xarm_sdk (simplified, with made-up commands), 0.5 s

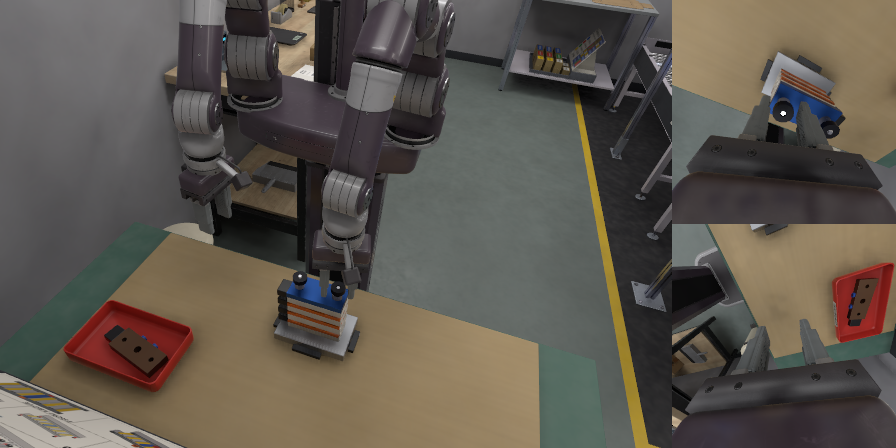R 399 -108 228, -1 -1 -100, 99 -12 -1, 44. L 426 154 167, 0 0 -100, 27 -96 0, 38. Base. Camera 926 283 784, -72 -21 -66, -32 94 6
right.set_servo_cartesian([398.5, -108.2, 227.5, -179.7, 0.4, 83.1])
right.set_gripper_position(395)
left.set_servo_cartesian([426.0, 153.6, 167.2, 180.0, -0.2, 15.9])
left.set_gripper_position(346)
base.move(0.0, 0.0, 0.0)

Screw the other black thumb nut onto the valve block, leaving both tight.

right.set_servo_cartesian([398.6, -107.9, 227.5, -179.7, 0.4, 83.1])
left.set_servo_cartesian([426.0, 154.2, 167.1, 180.0, -0.1, 83.5])
